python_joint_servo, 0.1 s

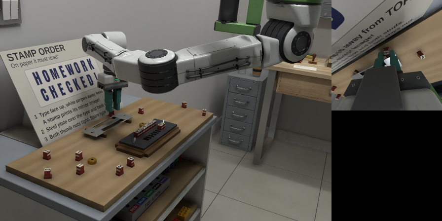R joints -52 76 85 82 -76 -93 -8, 855 77 56, 0 0 -100, -36 -93 0, 21. Torso joints 374. Base. Camera 184 1010 487, 42 -84 -35, -88 -47 7
arm.servo_j([-0.909, 1.335, 1.481, 1.436, -1.327, -1.626, -0.143])
arm.gripper.move(0.021)
torso.move(0.374)
base.move(0.000, 0.000, 0.000)

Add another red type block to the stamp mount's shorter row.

arm.servo_j([-0.911, 1.324, 1.487, 1.433, -1.316, -1.617, -0.139])
